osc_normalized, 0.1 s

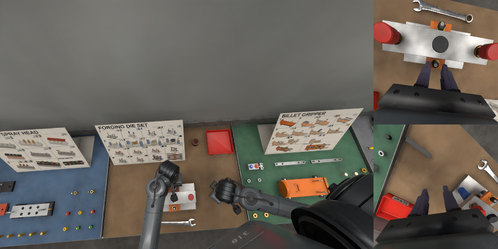R 133 -148 147, 0 0 -100, -35 94 0, 37. L 253 28 113, -23 12 -97, 44 90 0, 28. Base. Head -29 69. Camera 209 -27 995, 32 -17 -93, -48 -88 0

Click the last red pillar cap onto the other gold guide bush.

[0.000, 0.000, 0.000, 0.000, 0.000, 0.000, 0.22, 0.000, -0.001, -0.043, 0.000, 0.000, 0.000, 0.41, 0.000, 0.000, 0.000, 0.000, 0.000]
